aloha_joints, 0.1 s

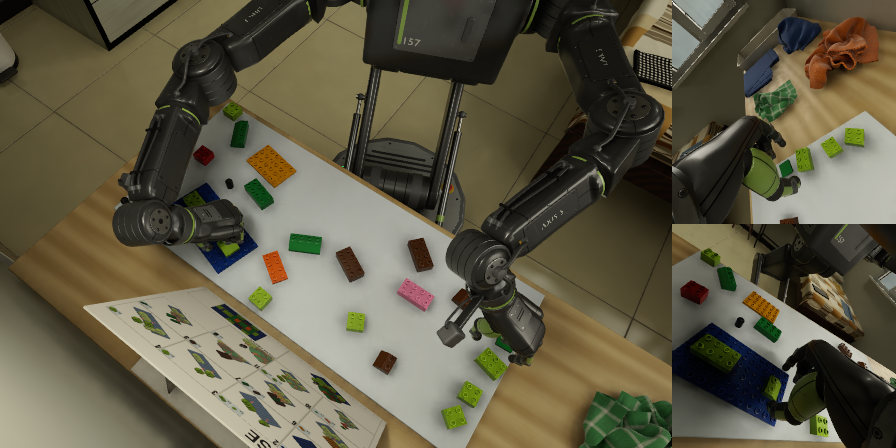R joints 81 36 -78 40 107 -114 -131, 514 -330 62, 1 1 -100, -77 64 0, 33, tips 15 14 124, 15 79 126, 7 44 71, -10 41 63, -21 39 57. L joints 99 12 -108 57 72 -95 111, 634 178 118, -1 0 -100, -38 -93 0, 32, tips 15 -14 124, 15 -79 125, 6 -44 75, -10 -40 66, -22 -39 59. Torso joints 312. Base. Camera 863 -65 877, -46 -7 -89, -20 98 3
[1.728, 0.217, -1.890, 0.999, 1.254, -1.656, 1.941, 0.33, 0.015, -0.014, 0.124, 0.015, -0.079, 0.125, 0.006, -0.044, 0.075, -0.010, -0.040, 0.066, -0.022, -0.039, 0.059, 1.408, 0.621, -1.360, 0.707, 1.875, -1.988, -2.284, 0.34, 0.015, 0.014, 0.124, 0.015, 0.079, 0.126, 0.007, 0.044, 0.071, -0.010, 0.041, 0.063, -0.021, 0.039, 0.057, 0.312, 0.000, 0.000, 0.000]

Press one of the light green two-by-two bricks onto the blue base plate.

[1.728, 0.216, -1.890, 0.999, 1.254, -1.656, 1.941, 0.33, 0.015, -0.015, 0.124, 0.015, -0.079, 0.125, 0.006, -0.044, 0.075, -0.010, -0.040, 0.066, -0.021, -0.039, 0.059, 1.408, 0.620, -1.360, 0.707, 1.875, -1.988, -2.283, 0.34, 0.015, 0.014, 0.124, 0.015, 0.079, 0.126, 0.007, 0.043, 0.074, -0.010, 0.041, 0.064, -0.021, 0.039, 0.059, 0.312, 0.000, 0.000, 0.000]
